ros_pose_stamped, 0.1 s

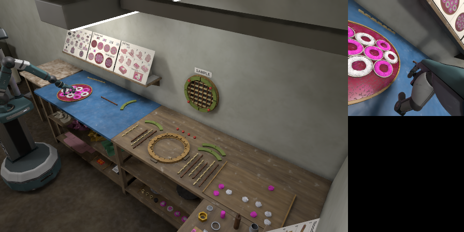R 273 506 101, 0 0 -100, 41 91 0, 30, tips 16 16 107, 16 78 108, 6 44 74. Base. Camera 2371 -625 1393, -48 65 -59, 81 58 -1
pose: {position: {x: 0.2731, y: 0.5064, z: 0.1008}, orientation: {x: -0.212, y: -0.977, z: -0.002, w: 0.000}}
gripper: {position: 0.0298}
thumb: {thumb_x: 0.0160, thumb_y: 0.0161, thumb_z: 0.1068}
index: {index_x: 0.0159, index_y: 0.0782, index_z: 0.1076}
middle: {middle_x: 0.0064, middle_y: 0.0436, middle_z: 0.0741}
base: {forward: 0.0000, left: 0.0000, turn_left: 0.000}

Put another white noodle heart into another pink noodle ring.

pose: {position: {x: 0.2885, y: 0.4953, z: 0.1006}, orientation: {x: -0.227, y: -0.974, z: 0.001, w: -0.002}}
thumb: {thumb_x: 0.0160, thumb_y: 0.0159, thumb_z: 0.1066}
index: {index_x: 0.0164, index_y: 0.0780, index_z: 0.1077}
middle: {middle_x: 0.0064, middle_y: 0.0437, middle_z: 0.0740}
